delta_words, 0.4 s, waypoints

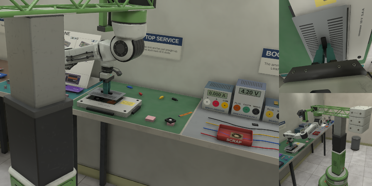R -156 634 1690, 0 100 0, -39 0 -92, 13. Base. Camera 696, 2 35 94, 100 -6 0

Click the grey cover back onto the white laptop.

R left 7 down 15 near 16 tipaway 0 close 13 B500500500
